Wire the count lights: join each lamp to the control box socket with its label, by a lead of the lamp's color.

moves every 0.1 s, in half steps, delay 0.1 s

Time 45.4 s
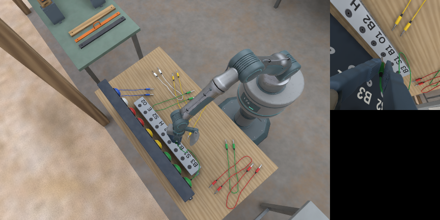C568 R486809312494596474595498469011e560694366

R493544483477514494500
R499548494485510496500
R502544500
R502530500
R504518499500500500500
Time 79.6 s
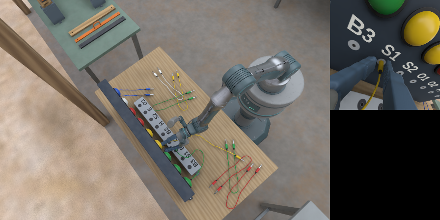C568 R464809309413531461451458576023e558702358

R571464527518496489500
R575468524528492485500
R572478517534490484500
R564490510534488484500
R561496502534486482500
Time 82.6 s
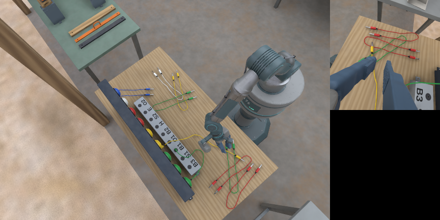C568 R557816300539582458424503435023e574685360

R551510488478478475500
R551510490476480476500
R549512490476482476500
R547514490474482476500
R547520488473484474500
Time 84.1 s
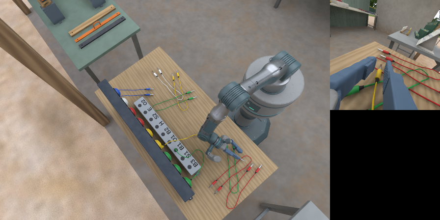C568 R579836294579535449446500416023e553724346

hold
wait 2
R504504499502504500500
R506514499502508502500
R506524499
R504528499500504500500
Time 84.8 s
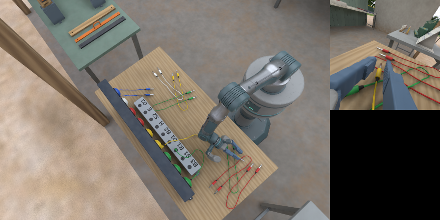C568 R579838294577536447443500418023e553725346

R502526500
R500520502
R500512502
R502508502
hold
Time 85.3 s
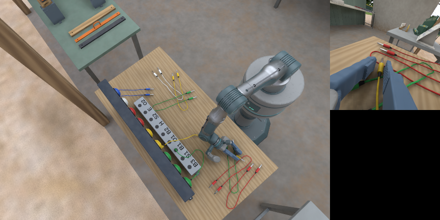C568 R579844294577536446442501418023e552730345

hold
hold
R502504500500500502477
hold
hold
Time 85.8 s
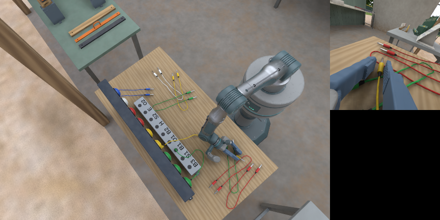C568 R579844294577536446443500418023e551730345

hold
hold
hold
hold
hold
R502478500
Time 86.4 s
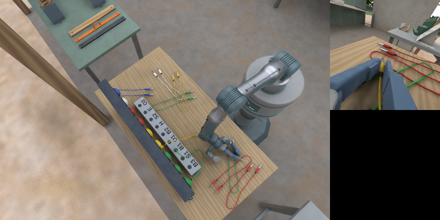C568 R579844294577535446443500418012e551730345

R500452500501498504500
R494424501500492514500
R485418505500486522500
R472428505499482529500
R460446503497480531500
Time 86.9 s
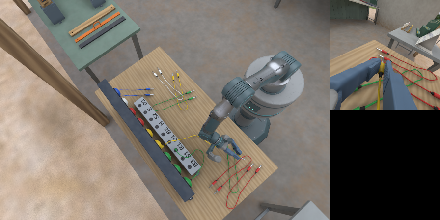C568 R576828294575547452450492414012e558711348

R452460502497478533500
R448468503499480533500
R446472503499480533500
R443474501497480533500
R441476502498480535500
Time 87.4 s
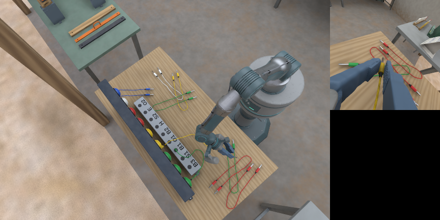C568 R562820294566566464471479407012e564701352

R439478502500480535500
R439478502500480535500
R439480502497480533500
R439480502497480533500
R438482502499482533500
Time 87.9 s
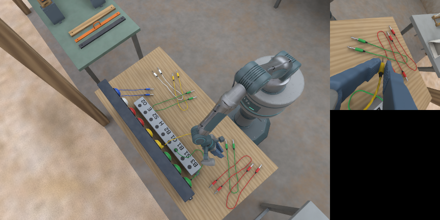C568 R546816295549583473495472404012e567695354

R437482500500482535500
R437484500498480535500
R437482500498480535500
R435482501500480535500
R435484501500480535500
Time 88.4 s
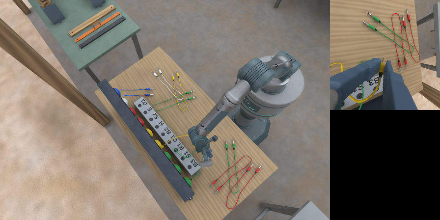C568 R529812294527594479521473406012e570692355

R435484501497480533500
R435484501497482533500
R435484501498482535500
R435488501500480535500
R435490501500480535500
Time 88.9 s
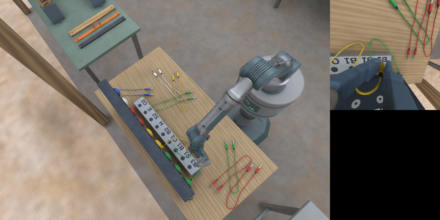C568 R512808294502598480544481412012e571690356

R433498501498480535500
R435506501497482533500
R447528501499484529500
R464550500500488522500
R482556501498494514500
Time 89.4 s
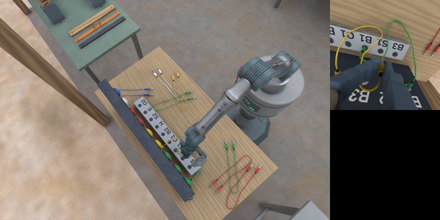C568 R497814294480595478561494421012e569693354

R496546501499498506500
R502530502
R504518501
R502508502
R502504502
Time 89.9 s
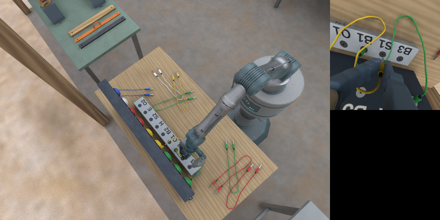C568 R496822294478595477562495421012e566697353

hold
hold
hold
R498508502498500502500
R497518505499500504500
R499520504499500504500
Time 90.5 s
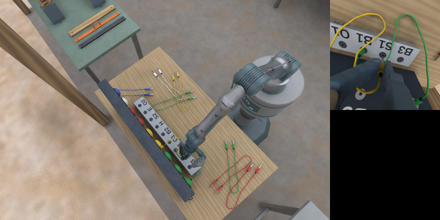C568 R496824294477594477562495421012e565698352

R500514502
R502510502
R502510502
R502510502
R502510502
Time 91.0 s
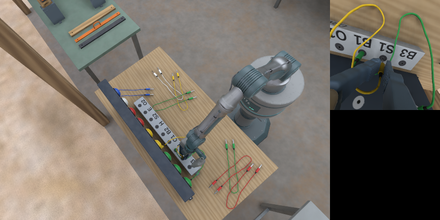C568 R495828294476594476562496421012e564700351

hold
hold
hold
R502504502
R502512502
R502518502502500498500
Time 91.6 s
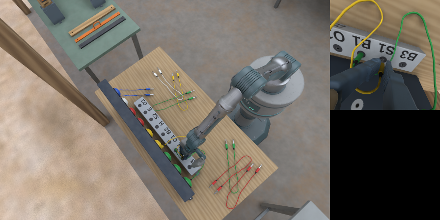C568 R495830294476594476562496421012e564701351

R502522502
R502524502
R503524504
R503522504
R503520504
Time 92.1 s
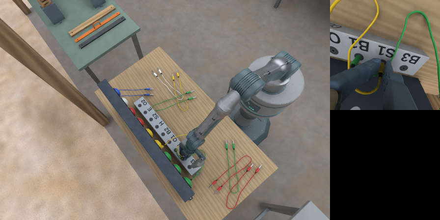C568 R495834294476594476562496421012e562704350

R505516503
R505516503
R505520503
R505524503501500496500
hold
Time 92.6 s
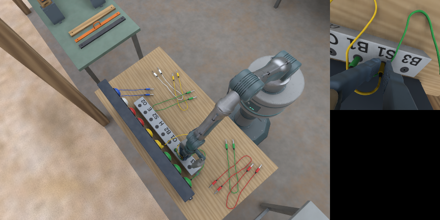C568 R495834294475594476562496421012e562705349

hold
R505514503502500498500
R505504503500500500500
R505498503
R505494503
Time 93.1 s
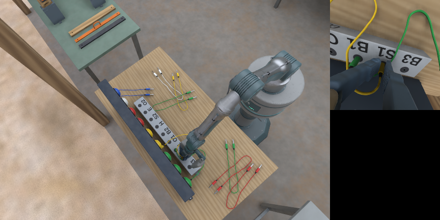C568 R495834294475594476562496421012e562704350

hold
hold
hold
R503494504500500500511
hold
hold
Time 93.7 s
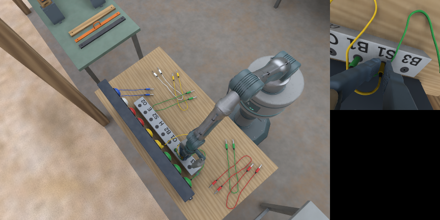C568 R495834294476594476562496421013e563704350

hold
hold
R500496502
R502490502
R507480503
R513462508500500498500
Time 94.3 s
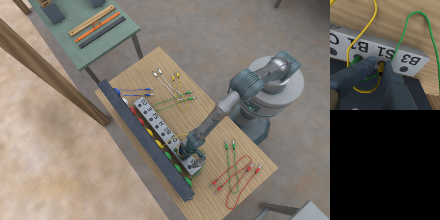C568 R496833294476594476562496421023e563702350

R519442515
R523424531505502493500
R527416552510502486500
R525426575515504477500
R520450596519504468500
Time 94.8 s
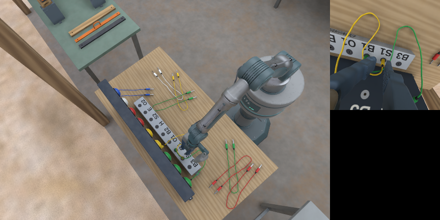C568 R501817302482596480561495421023e569692356

R514474609520506464500
R511488614522506464500
R511496616523506466500
R511500616523504466500
R511504616522504464500
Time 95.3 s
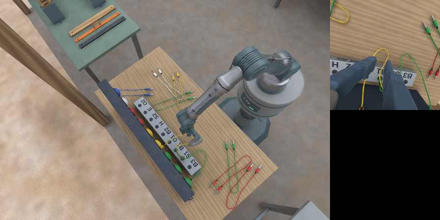C568 R504812332513599500554493416023e563690368

R509506616522506464500
R509508616523506466500
R509508616523506466500
R509508614522506464500
R507510614522504464500
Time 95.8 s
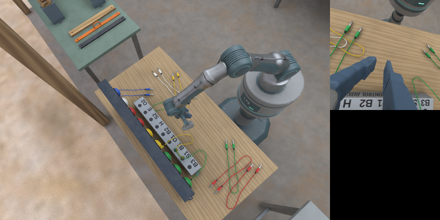C568 R506814361543589516547493412023e551700376

R509512614523504466500
R508512612523504466500
R508512610523506466500
R508514610523506466500
R508520610523504466500
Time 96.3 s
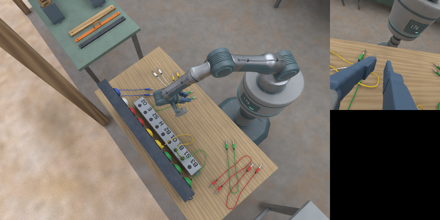C568 R507817390568568528541496409023e539717386

R507528606523504466500
R508542588519502470500
R506558562513502480500
R506562534508500489500
R504556513
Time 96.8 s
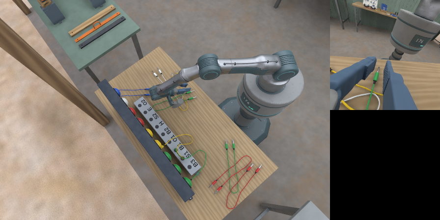C568 R508829409582547533538499407023e530741394

R505540503
R504524499
R502514500
R502506500
R502502500
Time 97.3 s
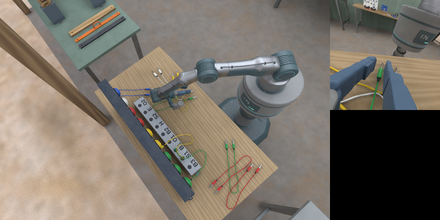C568 R508836410582546534538500408023e530748394

hold
R504498499
hold
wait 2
R505504495500504502500
R507512493500506502500
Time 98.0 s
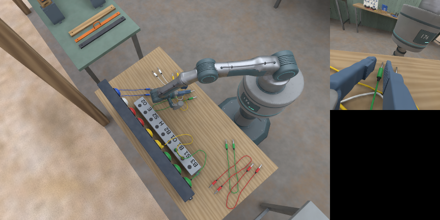C568 R508837410582547534538500408023e530748394

R507522495
R506526499
R504526499
R504520499
R502512500
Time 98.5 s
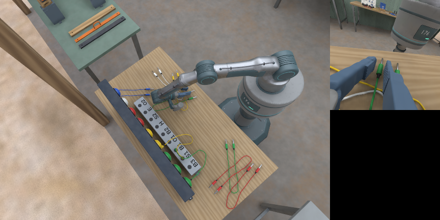C568 R509843409582547532536500407023e529753394

R504506499
R502502500
hold
hold
R504502499500500500477
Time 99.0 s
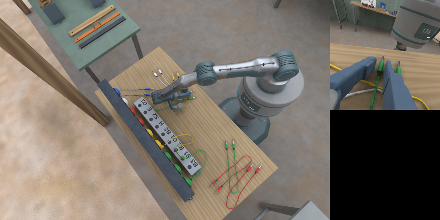C568 R508844409583547532536500407023e529755394

hold
hold
R504502499498500502500
hold
hold
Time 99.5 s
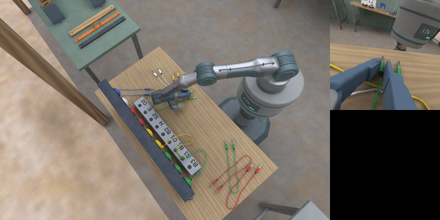C568 R508844409583547532536500407011e529755394

R504476499
R502448500500500502500
R495412497501500508500
R490394491500502514500
R477386484502502522500
